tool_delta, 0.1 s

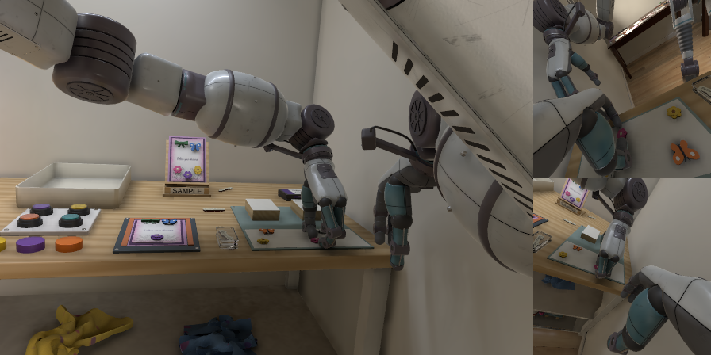R 224 227 633, 0 100 1, 9 -1 100, 79, tips 22 8 153, 30 108 154, 6 108 154. L 126 280 765, 1 100 -2, -37 2 93, 12, tips 24 -35 133, 26 -81 135, 9 -55 92. Base. Camera 279, 1 20 98, 100 -7 0

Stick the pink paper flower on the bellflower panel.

R500501500500500500501t500499500i500501500m500500500 L500501504500500500499t500502500i500504501m500500500 B500500500
